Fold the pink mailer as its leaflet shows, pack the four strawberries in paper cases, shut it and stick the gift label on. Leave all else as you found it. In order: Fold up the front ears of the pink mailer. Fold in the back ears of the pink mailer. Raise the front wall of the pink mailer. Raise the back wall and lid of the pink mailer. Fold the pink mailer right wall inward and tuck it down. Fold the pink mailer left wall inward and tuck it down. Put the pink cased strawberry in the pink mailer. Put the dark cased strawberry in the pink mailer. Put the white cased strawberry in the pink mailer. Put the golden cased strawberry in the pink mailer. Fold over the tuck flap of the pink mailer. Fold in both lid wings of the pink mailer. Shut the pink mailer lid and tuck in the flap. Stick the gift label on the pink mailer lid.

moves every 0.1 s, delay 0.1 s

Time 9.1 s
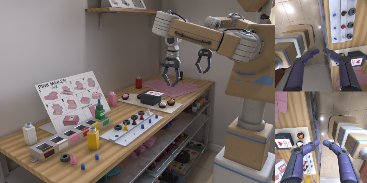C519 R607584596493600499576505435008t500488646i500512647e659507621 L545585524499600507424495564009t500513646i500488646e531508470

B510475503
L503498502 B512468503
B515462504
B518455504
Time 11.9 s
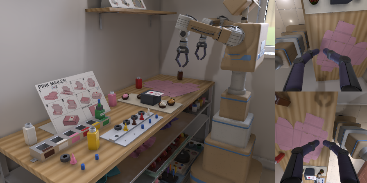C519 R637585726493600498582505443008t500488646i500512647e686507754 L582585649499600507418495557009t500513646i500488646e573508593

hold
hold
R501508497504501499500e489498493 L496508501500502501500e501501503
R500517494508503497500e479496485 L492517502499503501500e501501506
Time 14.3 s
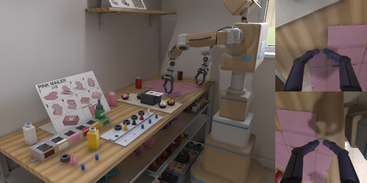C519 R635643716477597507564521426008t500487646i500512647e675542749 L559644657489599501439493579009t500513646i500488646e579542614

R502512500496500504500 L504512500
R500505500498500502500
R499503501i500504502 Li500498502
Ri500506503 L501504500t500497499i500500501
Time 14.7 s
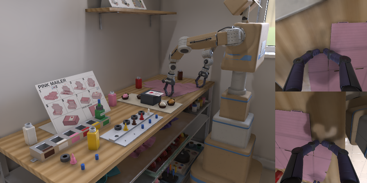C519 R636647716473596502563519424004t500487646i500508644e678545751 L560647657489599501439492579007t500513646i500489645e580544615

Ri500507504 Lt500494498i500505499
Ri500508505 Lt500491497i500509497
R498501499i500508505 L503503500i500509497
R496500498i500509506 L506501500t500496498i500505498
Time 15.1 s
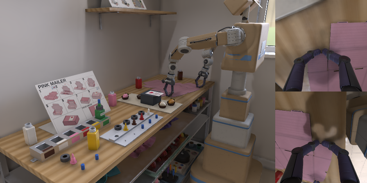C519 R636647716473596501563519424005t500487646i500509644e678545751 L559647658489599502439491579000t500509644i500494643e580544615

R495499497498500502500i500510506 L508499501t500505502i500493503
R496498497496500503500i500511506 L508498501t500507503
R500499497496499502500i500512505 L509498499500499499500t500507503i500493503
R501499496497498500500i500512505 L512498497501498499500t500507503i500492504
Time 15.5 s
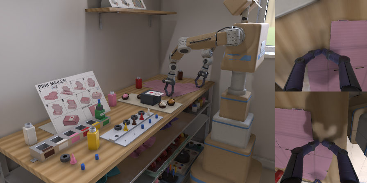C519 R635647716472596499562518424005t500487646i500509646e680545752 L560647658488599501438492578000t500510645i500493644e580544615

R504500495498497498500i500513505 L518499493501497498500i500492503
R507499495498497497500 L523499490501496497500i500492503
R508499496498496496500i500514505 L527500488501495496500i500491503
R509499496498495496500i500515504 L529500487501495496500t500501500
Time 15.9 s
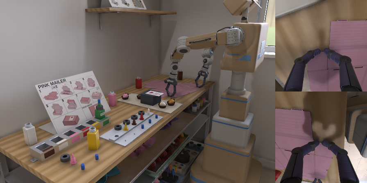C519 R637646716475597496566514426005t500487646i500510646e681544753 L566647654489599501434492575008t500515647i500491646e577543610

R509500496499495496500i500515504 L530500486501495495500t500501500i500491503e495499488
R509500495499495496500 L529500487502494495500t500501500i500490503
R508500495498495496500i500514504 L529500487502494495500t500499500
R508500495499494496500 L529500487501494496500i500489503
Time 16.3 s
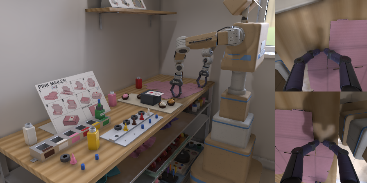C519 R641646715482598493572509431008t500487646i500512647e681542753 L575647648493600502428494569008t500515647i500490646e574543604

R508500495500494496500 L530500488501494496500
R508500495501494495500 L530500488501494496500
R509501494501494495500 L530500488502493496500i500490504
R508501493501494496500i500511503 L530500488501493496500i500490504
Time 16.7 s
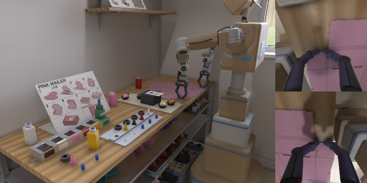C519 R645646715490599494578504438010t500487646i500514647e678541752 L586647642497600503423496563008t500513646i500488646e573545599

R508501493501495496500i500510503 L528500489501494496500t500501500
R507500494501495497500 L526500491501495496500
R505500495501496498500 L522500493502496496500i500489503
R504500495501497498500i500509503 L517500496501496497500i500489504
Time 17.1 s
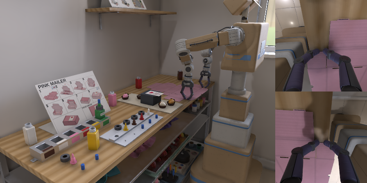C519 R648647714496600496583501444010t500488646i500514647e676541750 L595647637500600504418498557008t500513646i500488646e573547596

R502500495500499499500 L512500499
Rt500499501 L507500501
hold
Ri500508504
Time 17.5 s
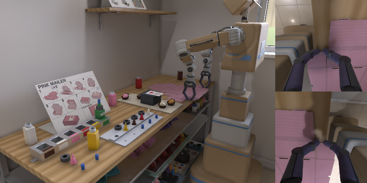C519 R649647714497600497584500445009t500488646i500514647e675541749 L597647636501600504417499555008t500513646i500488646e573547595

Ri500508503 Lt500501501i500488504
R500498496t500498500i500507503 L505498502
R500496496t500498500 L505496502502500499500
R499491495498500501500 L505491503
R498487494497500502500i500505502 L504487504503500498500i500491502
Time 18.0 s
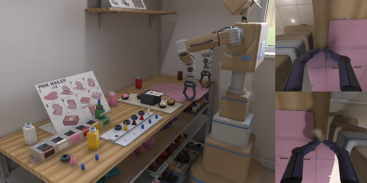C519 R650646714498600497584500446012t500488646i500516649e676540750 L598646636502600504417499555010t500511646i500484648e573546595

R496484493i500501500 L505484506i500496500
R495483491497501502500t500501500i500499499 L506483508503499498500i500500499
R492480488496501503500i500498499 L508481511504499498500t500500499i500502499e498488503
R490479485496501503500i500496499e497488499 L510479515504499497500i500503499
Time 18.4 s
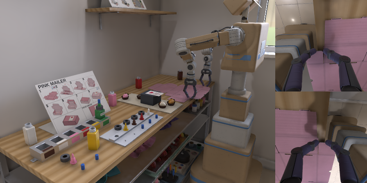C519 R649640713497600494584500446016t500486646i500519649e677536752 L598641636503600506417499556018t500514647i500479648e572542594

R487480481496501503500i500495499e494487497 L512480519505499497500i500505500
R485484480496501503500i500494499 L513484521505499497500i500506500
R484488479495501504500i500494499 L513489523505499497500i500507500
R483493479496502504500i500494499 L513493524505498498500i500507500
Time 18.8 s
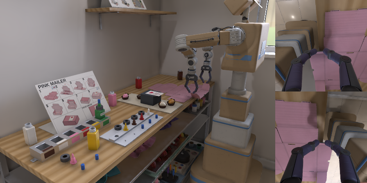C519 R646632707495599490585499447013t500487646i500517647e675531750 L603632641507599509417500556015t500513646i500482647e571538597

R483501479497502504500i500493500 L513501525505498499500i500508500
R482508479497501504500i500492500 L513509525505499499500
R483516482497501504500i500492501 L510517523504499499500i500509501
R484523485498501503500 L507524521504498499500
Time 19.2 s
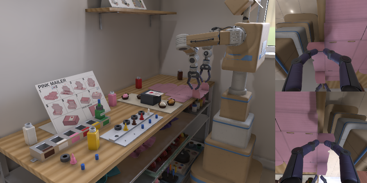C519 R640630697491598484584499446011t500487646i500514645e671534747 L610630651511598515417501556012t500513646i500485645e573540602

R486523483497501503500i500495501 L509525520505499499500
R491518484497501504500 L512519514505500499500
R496520485497500504500i500499500 L513519510505500498500
R496520488497500504500i500502500 L510519509505500498500i500498500
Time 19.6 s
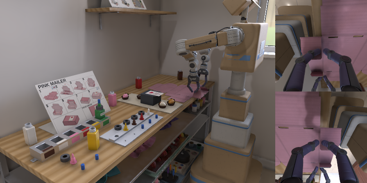C519 R634641692487597480584500445003t500487646i500507647e669543743 L612641658513597520417500555004t500513646i500492646e576549605

R497513493497500502500i500503500 L505513506i500497501
R499504497i500504501 L502504503i500496501
R501498501501500500500i500506502 L500498500500500500500i500494502
Ri500507502 Li500493503
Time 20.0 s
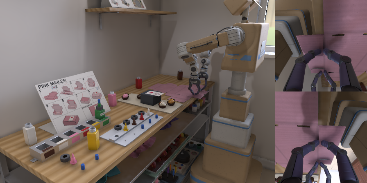C519 R634645690485596477584500445003t500487646i500507645e669546743 L614645660515596523417499555004t500513646i500493645e577552604

Ri500507502 Li500493502
Ri500506502 Li500494502
Ri500506502 Li500493502
R501500499 L501500499
R500501499499500500500 L501502499i500493502
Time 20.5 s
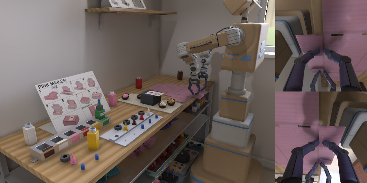C519 R634645690485596478584501445008t500487646i500512646e669545742 L614645660515596523417500555007t500513646i500489646e577551604

R500502498i500505501 L502503498
R500502499499501500500i500505502 L502502498500499500500i500493503
L501502499i500492504
Ri500505503 Li500491504
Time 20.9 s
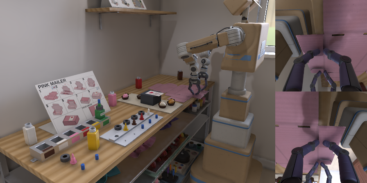C519 R634645690485596477583500445008t500487646i500512646e670546743 L614645660515596523416500555006t500513646i500490645e577552604

R500502498i500505503 Li500490505
hold
R501497500 L499497497499500500500i500489505
R504486504502500499500i500506503 L497487493498500501500
R507476509504500498500 L494476488496500503500i500490504
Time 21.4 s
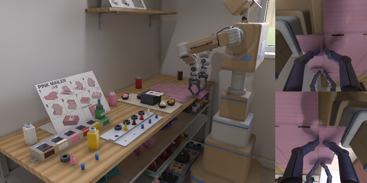C519 R634644690486596477583499445011t500487646i500515648e670544743 L613644659515596522416500555011t500513646i500485648e576550604

R510470514505500497500i500502501 L491470485496500503500i500496501
R510468516505500497500i500499500 L489467485495500503500i500499500
R505464514504500497500i500496499 L489464490495500503500i500506497
R496467517504500498500i500495498 L483466497496500503500i500508497
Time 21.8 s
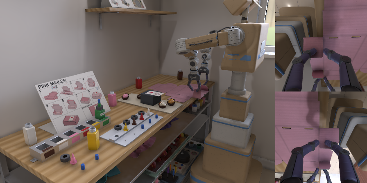C519 R637632696489598484583500445013t500487646i500517649e671533746 L609632654511598517416500555017t500513646i500480650e573540603

R486479529504500499500 L468479501497500504500
R479493541505500501500e504487504 L454493504498500505500
R476500546506500501500 L449500505499500506500
R474503547506500501500 L447502505499500506500
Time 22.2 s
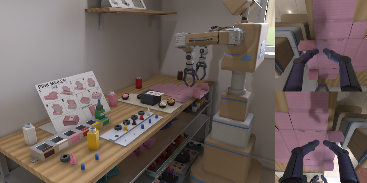C519 R631625710489599490583503445009t500487646i500513647e672527748 L594625655505599513416497555010t500513646i500487647e572534600

R474506544506500502500 L449506506499500506500
R474509542505500502500 L451509508500500506500
R473513543505500502500 L451513510500500506500
R472516541505500502500 L451515510500500505500
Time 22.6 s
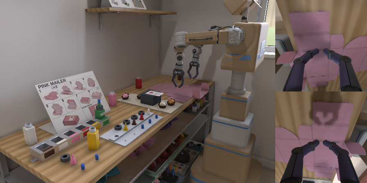C519 R619629728488599497583508445009t500487646i500513647e670529746 L573629657498599512417492555010t500513646i500487647e573535602

R472517541505501502500 L452517510500500505500
R476514534505501502500 L459514509501499505500
R488506518503500502500 L478507505
R497501504
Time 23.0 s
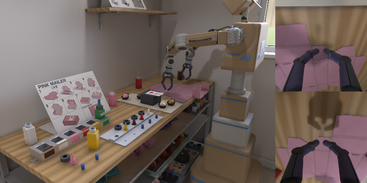C519 R608635744487599502583513445009t500487646i500513647e665536740 L554635662492599512417487554010t500513646i500487647e576539608

hold
R502499498 L502499500500500501500
L502499500
hold
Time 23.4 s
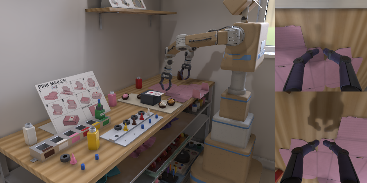C519 R608635744486599503583514446009t500487646i500513647e665536740 L553636662491599512417486554010t500513646i500487647e576539609

hold
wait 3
R503499500 L502499499
hold
hold
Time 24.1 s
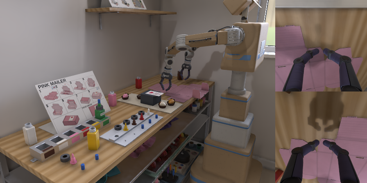C519 R608635744485599503583514446009t500487646i500513647e665536740 L554636662491599512417486554010t500513646i500487647e576539608

hold
R504508496 L505508497
R505518493 L508518496
R506524491 L509524496
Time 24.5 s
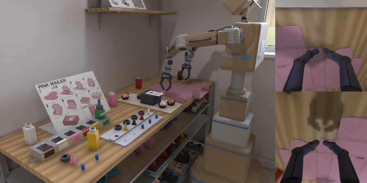C519 R609638744486599503583514446009t500487646i500513647e665538739 L555638661491599512417486554010t500513646i500487647e576541608

R506522492501500500500 L509522497
R505515494 L506515498
R502508496 L504508500
R499502495 L504502503
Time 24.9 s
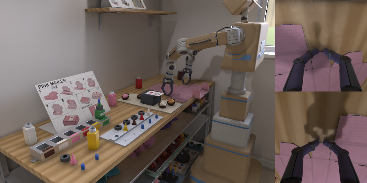C519 R610646741486599504583514446009t500487646i500513647e665543737 L557646661491599512417486554009t500513646i500487647e578546609

R497500494 L505500505
R497499496 L503500505
R496499498i500501501 L500499505
R494499499499500501500i500501501 L498499507i500498501
